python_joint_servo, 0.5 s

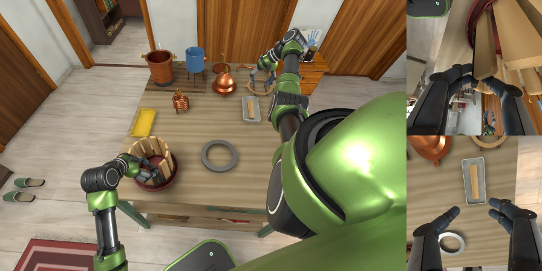R joints 49 60 44 42 -102 84, 604 -703 1010, 13 -9 -99, -60 -80 -1, 52, tips 0 -35 146, 12 34 147, -12 34 147. L joints -20 3 117 17 -71 -152, 487 -44 918, -7 -57 -82, 99 -12 0, 6, tips 0 13 145, 12 -10 146, -12 -10 146. Torso joints 595. Base. Head -32 53. Camera 97 -42 1593, 51 -32 -80, -53 -85 0
right.servo_j([0.855, 1.049, 0.775, 0.740, -1.775, 1.473])
right.gripper.move(0.052)
right.move_thumb(0.000, -0.035, 0.146)
right.move_index(0.012, 0.034, 0.147)
right.move_middle(-0.012, 0.034, 0.147)
left.servo_j([-0.350, 0.050, 2.040, 0.304, -1.244, -2.656])
left.gripper.move(0.006)
left.move_thumb(0.000, 0.013, 0.145)
left.move_index(0.012, -0.010, 0.146)
left.move_middle(-0.012, -0.010, 0.146)
torso.move(0.595)
base.move(0.000, 0.000, 0.000)
head.move(-0.557, 0.924)

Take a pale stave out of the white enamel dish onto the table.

right.servo_j([0.855, 1.049, 0.776, 0.740, -1.776, 1.473])
right.move_index(0.012, 0.033, 0.147)
left.servo_j([-0.354, 0.087, 2.139, 0.290, -1.372, -2.611])
left.gripper.move(0.000)
left.move_thumb(0.000, -0.009, 0.133)
left.move_index(0.012, 0.007, 0.138)
left.move_middle(-0.012, 0.008, 0.138)
